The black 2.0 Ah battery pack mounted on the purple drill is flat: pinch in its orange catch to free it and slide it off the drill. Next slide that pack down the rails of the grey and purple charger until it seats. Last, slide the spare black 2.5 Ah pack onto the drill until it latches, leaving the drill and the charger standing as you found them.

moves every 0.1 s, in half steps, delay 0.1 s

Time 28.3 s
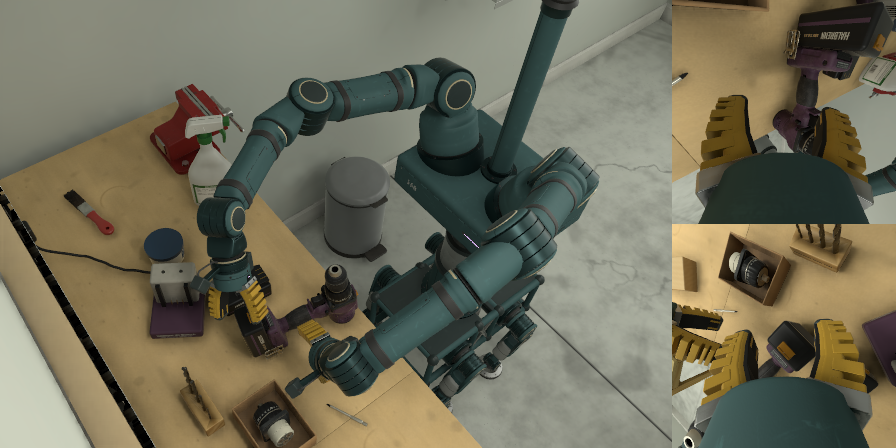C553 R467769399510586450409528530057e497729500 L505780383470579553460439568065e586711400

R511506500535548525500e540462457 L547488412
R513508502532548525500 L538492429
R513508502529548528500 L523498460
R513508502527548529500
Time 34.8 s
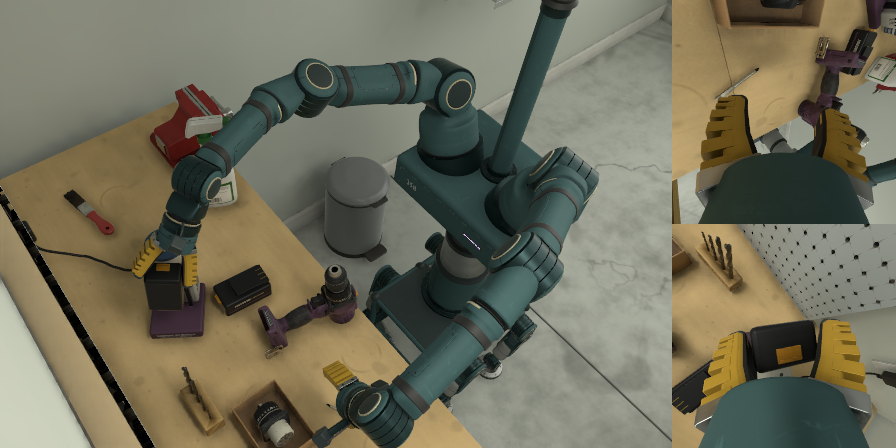C553 R432751409465577447411455492064e497721504 L516777363470579553460439568065e589719395

hold
hold
R501502510499502501500
R504510519497502503500
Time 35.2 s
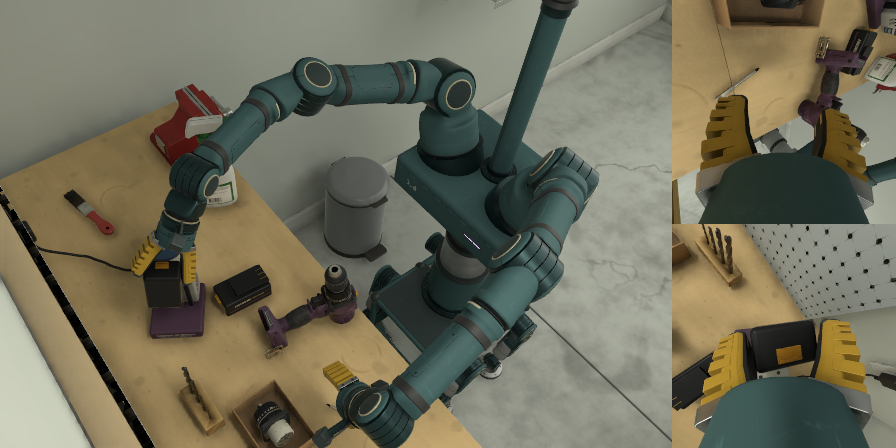C553 R432752410466577447412454490064e497721505 L516777363470579554460439568065e589719395

R504518519e486500535
R502524511
R501516507
R501504510
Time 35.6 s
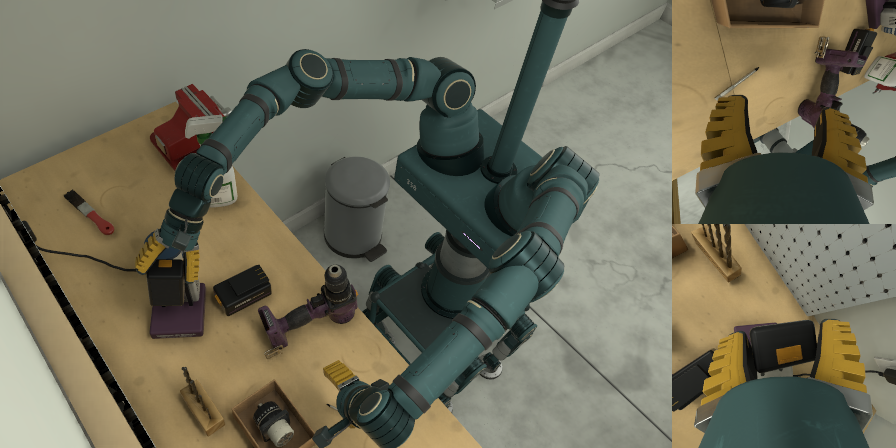C553 R432755413465576446412453492064e495721511 L516777363470579553460439568065e589719395

R505496511499500501500
R508498509497500500500
R504506504499500496500
R497512500500500492500
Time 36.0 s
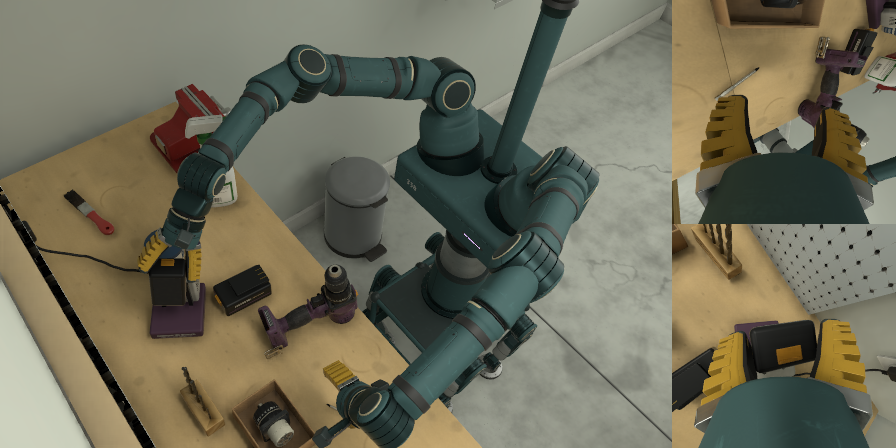C553 R433756415464575445412453492064e494720514 L516777363470579554460439568065e589719395

R496510498
hold
hold
hold
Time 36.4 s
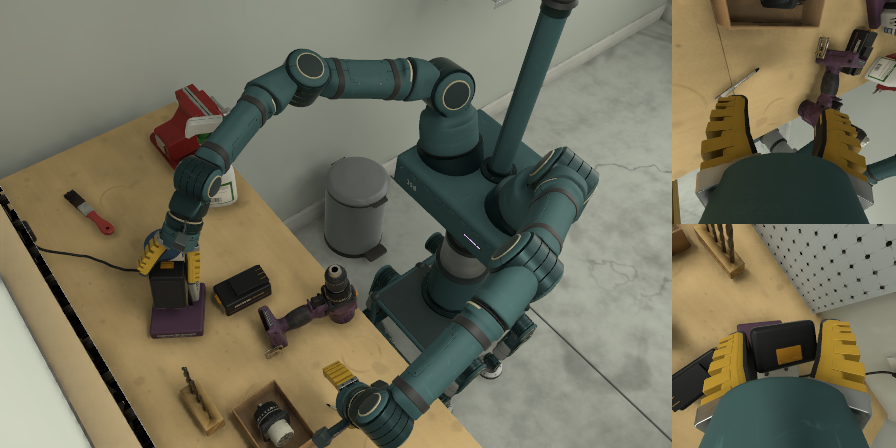C553 R432758415467577445410456492064e494722513 L516777363470579554460439568065e589719395

hold
hold
R500496500
hold
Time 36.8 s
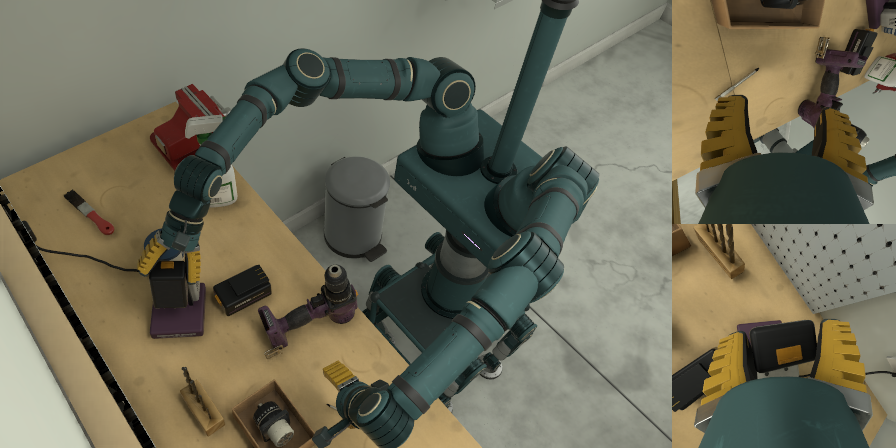C553 R432758415467577445410456492064e494722513 L516777363470579554460439568065e589719395

hold
hold
R490508498500502489500
R482522498501504480500
R484544498501504483500
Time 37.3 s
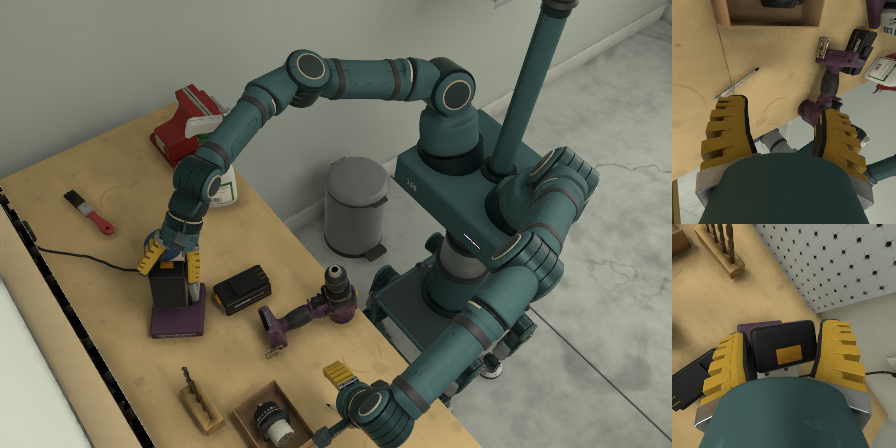C553 R432759415469578445409459493064e494723511 L516777363470579553460439568065e589719395

R494556500
R500560503
R503554503
R500548500
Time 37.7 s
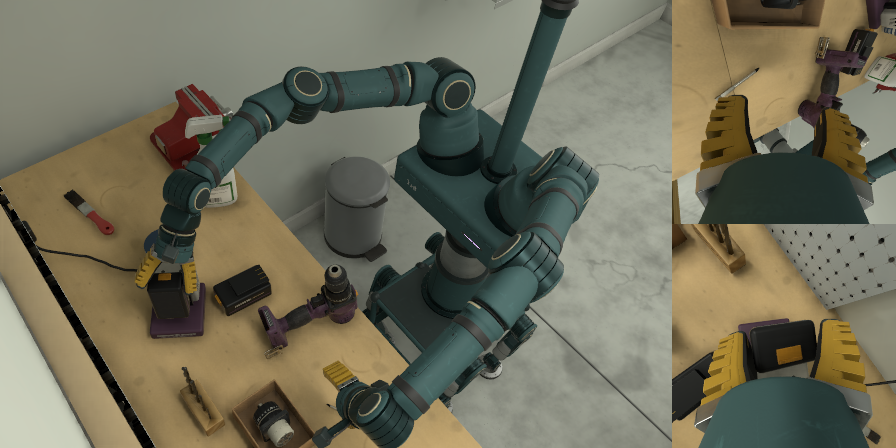C553 R430769414474580446406466494064e493730508 L516777363470579553460439568065e589719395

R497538497
R497530497
R497534500
R497536500
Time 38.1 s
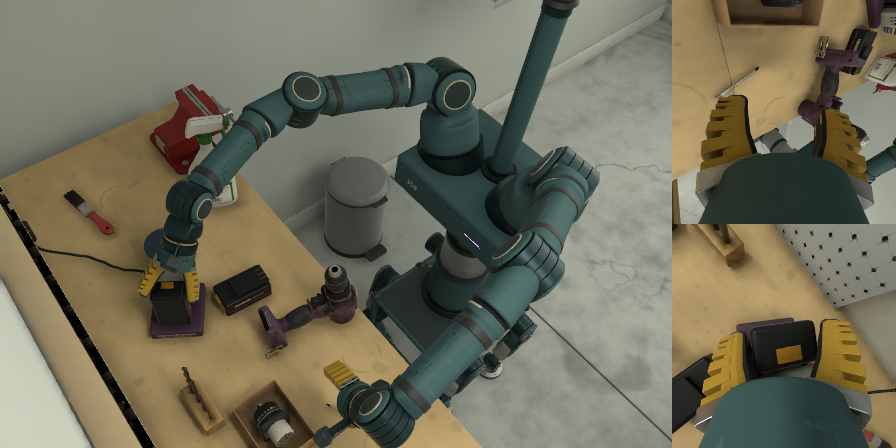C553 R430776414474580445406465495064e492734508 L516776364470579553460439568065e589718395

R497536500503500500490
R497534500503500500490
R497534500501500499490
R497534500501500499490
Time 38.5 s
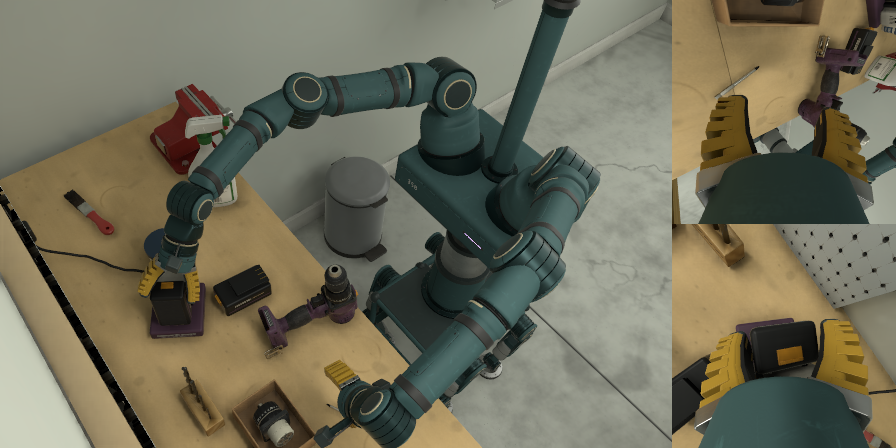C553 R429776414473579445407465494065e492734508 L516776364470579553460439568065e589719395

hold
R499534501503502497500
hold
hold
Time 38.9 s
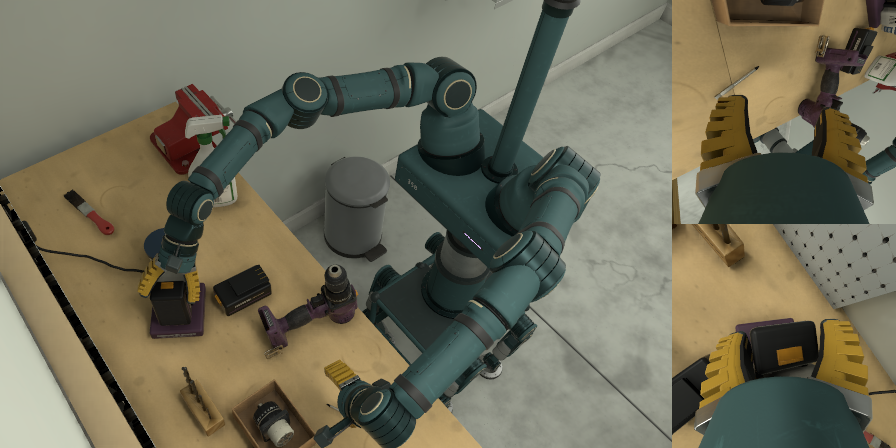C553 R429776414473579445407465494065e492734508 L516776364470579553460439568065e589719395

hold
R498534504
R497534506
R498534507
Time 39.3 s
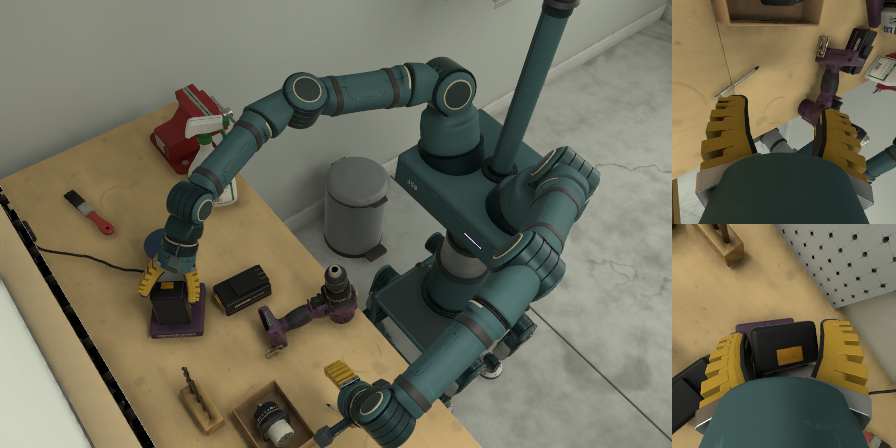C553 R429776414473579445407465494065e492734508 L516776364470579553460439568065e589719395

hold
R498534504
hold
hold
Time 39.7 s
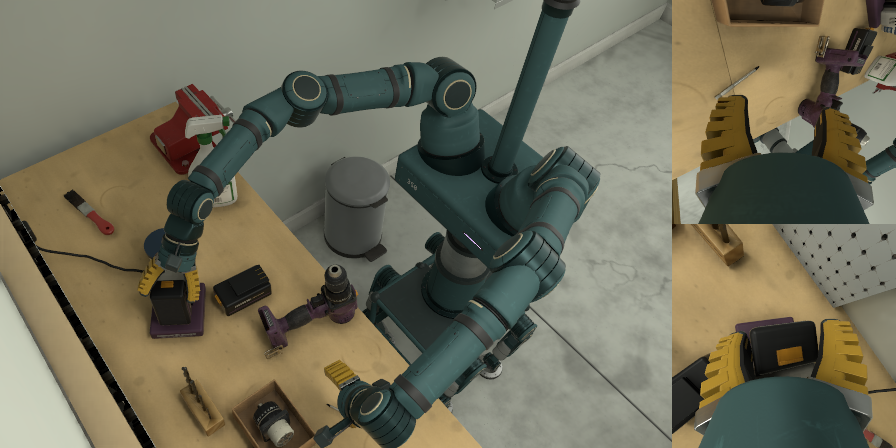C553 R429776414473579445406465495065e492733509 L516776364470579553460439568065e589719395

R498538504
R498540504
R498542504
hold
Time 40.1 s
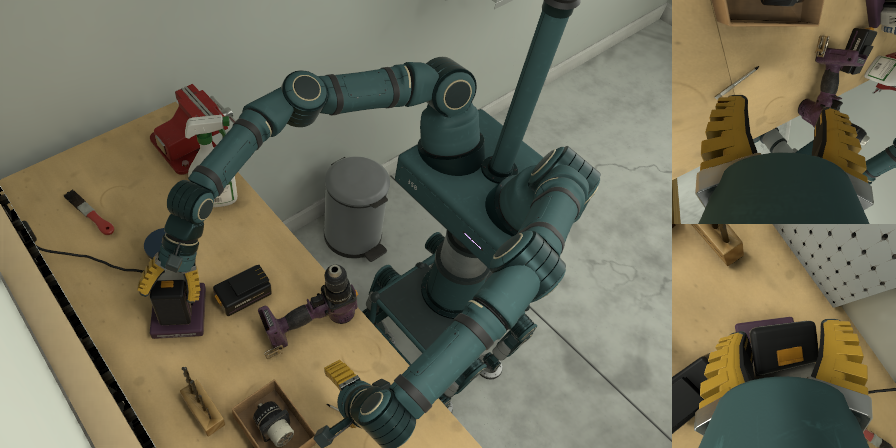C553 R429776414473579445407465495065e492733509 L516776364470579553460439568065e589719395

hold
hold
R499542501
R499544501
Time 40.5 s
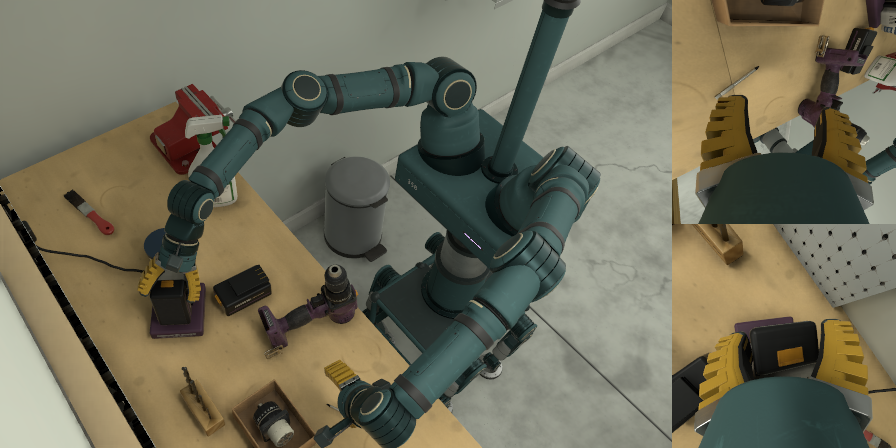C553 R429776414473579445407464495065e492733509 L516776364470579553460439568065e589719395

R497546503
hold
R497540503502500496490
R498540504503500497490
